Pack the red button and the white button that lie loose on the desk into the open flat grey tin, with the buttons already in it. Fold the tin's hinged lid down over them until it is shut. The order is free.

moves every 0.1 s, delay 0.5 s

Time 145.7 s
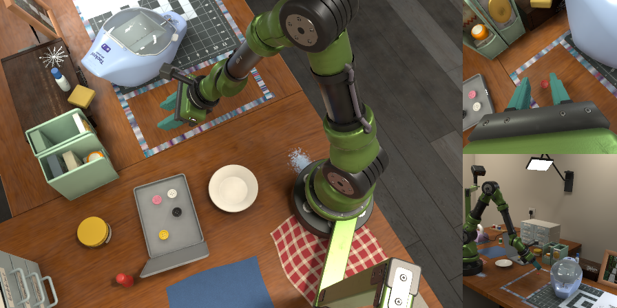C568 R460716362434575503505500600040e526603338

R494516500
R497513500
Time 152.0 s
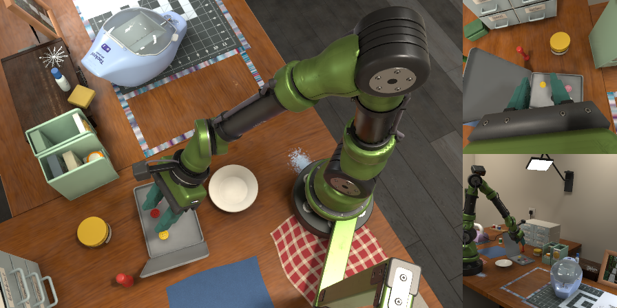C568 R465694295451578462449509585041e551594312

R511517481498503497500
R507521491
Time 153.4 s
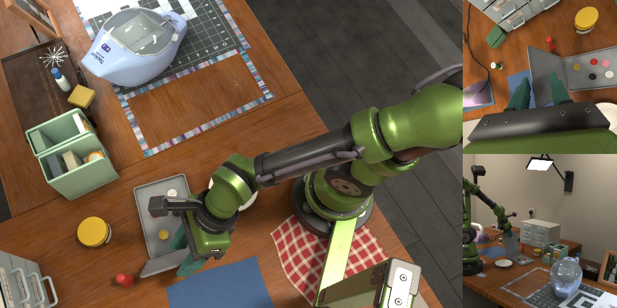C568 R477687278457583464473526593041e566596302

R484514540491513496500
R485520537491513496500
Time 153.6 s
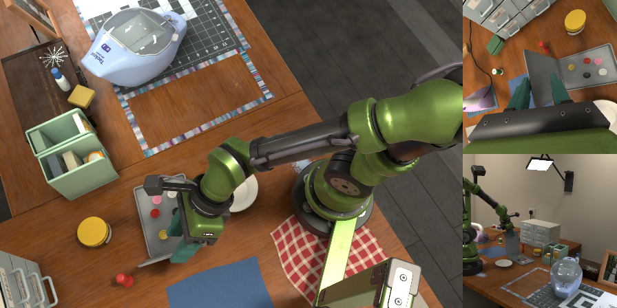C568 R474685285455581463482533593041e564596303

R487526535491513496500
R488531532491513497500
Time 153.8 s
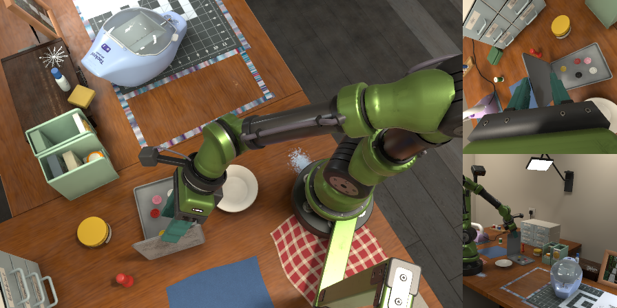C568 R471684292454580462490538592041e563595304

R490533528491513497500
R492532521492512496500
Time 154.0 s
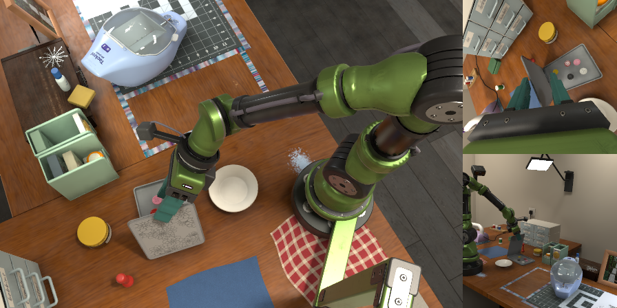C568 R467687301453579461501545589041e557594308

R494530516493510497500
R496526512495508498500
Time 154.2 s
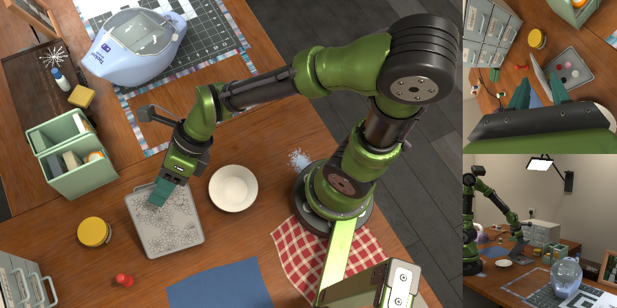C568 R464693311451577460514552584041e545595318

R497522508495507498500
R497518506496505498500
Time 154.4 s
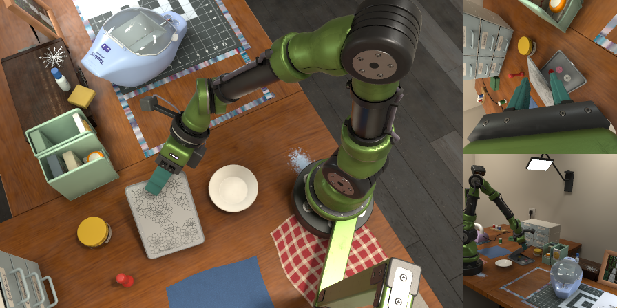C568 R462699316449576459520556580041e541595322

R498515505497504498500
R498511505
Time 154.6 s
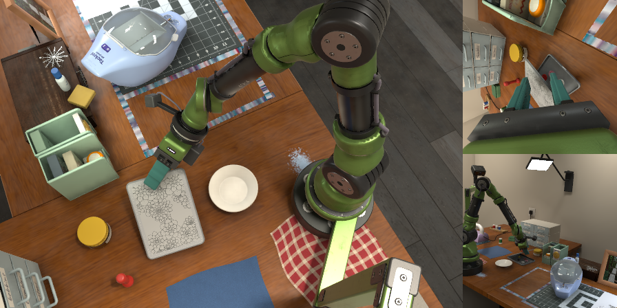C568 R460706320448575459529561574041e534598329

R498507506
R498503507
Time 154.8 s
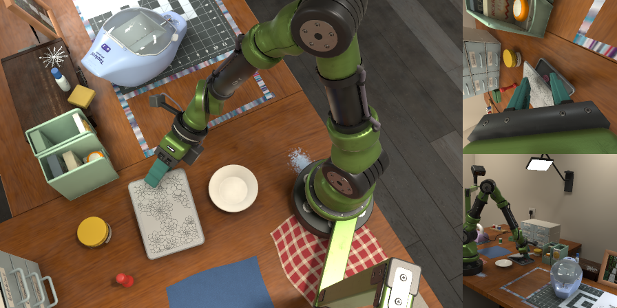C568 R459711323447574459534563570041e529601335

R498501507
R498500505
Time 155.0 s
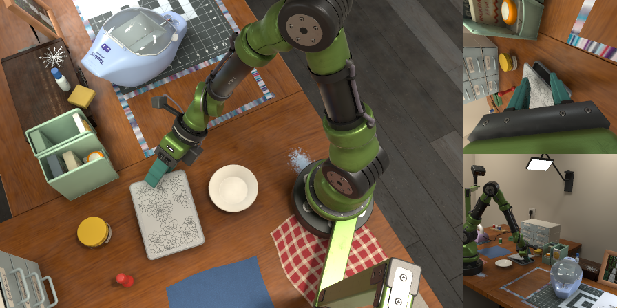C568 R459715324447574458537565567041e526603338

hold
R500500500
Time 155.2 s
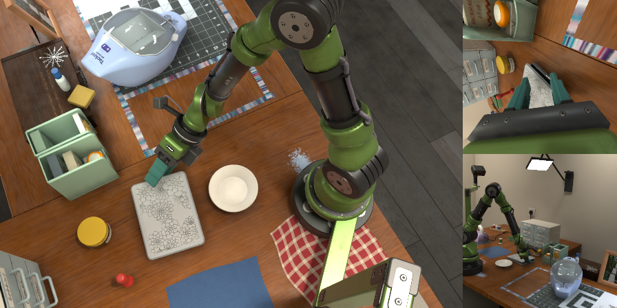C568 R458717325447574458538565566041e524605341

hold
R500499500
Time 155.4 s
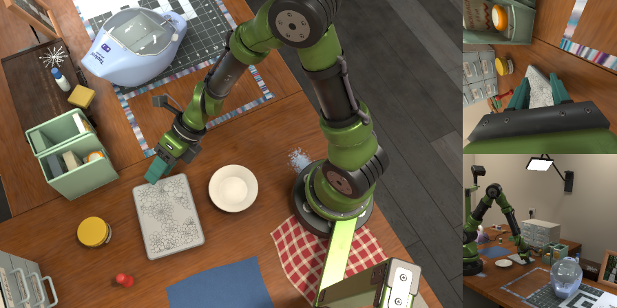C568 R458718327447574458538565566041e523606342

R500492502
R500484504500500500540
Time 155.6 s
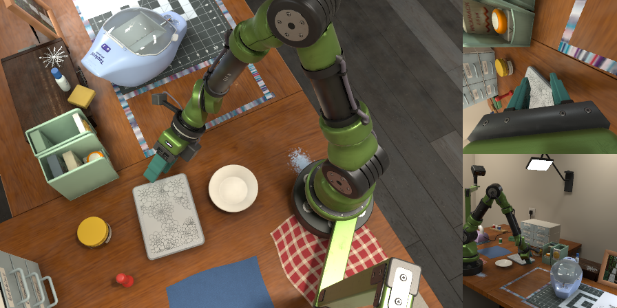C568 R457718327447574459538565566041e523606342

R502473506500500500540
R506465508500500500540
R511463508500500500540
R513465507500500500536
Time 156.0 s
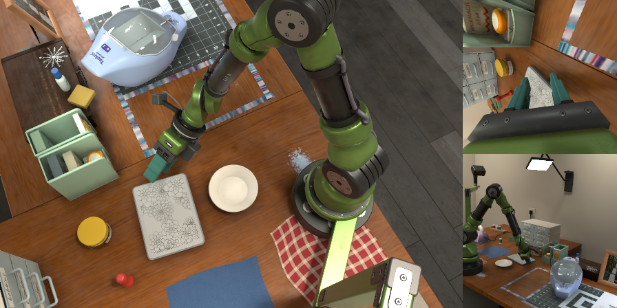C568 R458718327447574459538565566041e523606342

R511473505
R507482503
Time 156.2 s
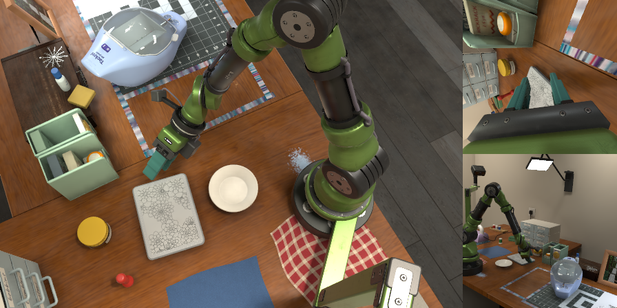C568 R458713328447574459538565566041e527602338

R504492502
R501498501
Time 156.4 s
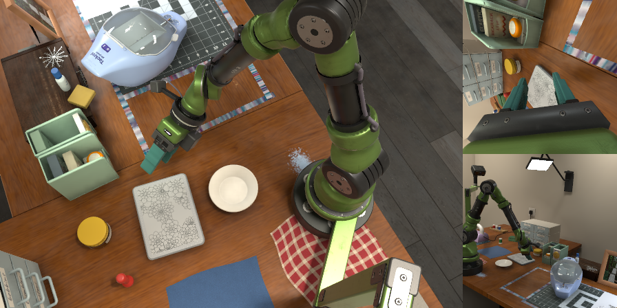C568 R459707330446574459538565566058e530601335

R500500500
hold
